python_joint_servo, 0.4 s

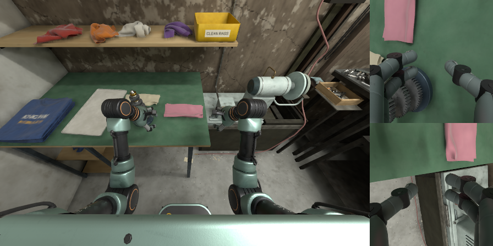R joints 16 -4 121 13 -107 7, 536 -157 892, 47 28 -83, 88 -8 47, 36, tips 0 -27 145, 12 26 147, -12 26 146. L joints 16 -3 121 15 -107 8, 536 163 891, 47 -28 -84, -88 -7 -47, 36, tips 0 27 146, 12 -27 147, -12 -26 147. Torso joints 631. Base. Head 0 52. Camera 129 0 1386, 62 0 -78, 0 -100 0
right.servo_j([0.272, -0.076, 2.113, 0.223, -1.864, 0.126])
right.gripper.move(0.036)
right.move_thumb(0.000, -0.027, 0.145)
right.move_index(0.012, 0.026, 0.147)
right.move_middle(-0.012, 0.026, 0.146)
left.servo_j([0.272, -0.046, 2.114, 0.255, -1.865, 0.142])
left.gripper.move(0.036)
left.move_thumb(0.000, 0.027, 0.146)
left.move_index(0.012, -0.027, 0.147)
left.move_middle(-0.012, -0.026, 0.147)
torso.move(0.631)
base.move(0.000, 0.000, 0.000)
head.move(0.001, 0.900)

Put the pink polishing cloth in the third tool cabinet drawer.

right.servo_j([0.349, -0.095, 1.998, 0.193, -1.879, 0.121])
right.move_index(0.012, 0.027, 0.146)
left.servo_j([0.346, -0.096, 2.008, 0.189, -1.888, 0.109])
